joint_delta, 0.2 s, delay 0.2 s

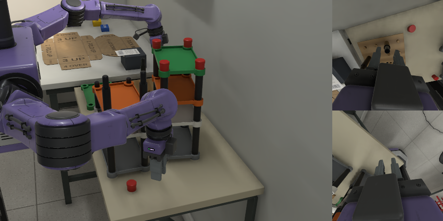R joints 141 71 32 127 71 90 -120, 401 -300 151, 0 0 -100, -64 -77 0, 22. L joints 105 46 58 51 -39 -82 -4, 658 444 166, 19 -9 -98, -43 -90 0, 38. Torso joints 708. Base. Camera 137 -1114 821, 29 83 -49, 95 -32 1

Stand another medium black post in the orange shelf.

R501501500500500500500500 L460494491492493552472500 B500500500
